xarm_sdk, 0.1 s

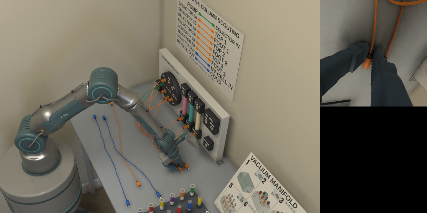R 555 -332 11, 34 -4 -94, 93 -11 34, 11. Base. Camera -201 -1169 1451, 44 58 -69, 79 -61 0
arm.set_servo_cartesian([554.7, -332.4, 11.3, 160.0, 0.0, 83.5])
arm.set_gripper_position(106)
base.move(0.0, 0.0, 0.0)

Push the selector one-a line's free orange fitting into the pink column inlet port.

arm.set_servo_cartesian([551.3, -329.9, 22.5, 160.4, 0.4, 84.0])
arm.set_gripper_position(51)
base.move(-0.1, 0.0, 0.0)
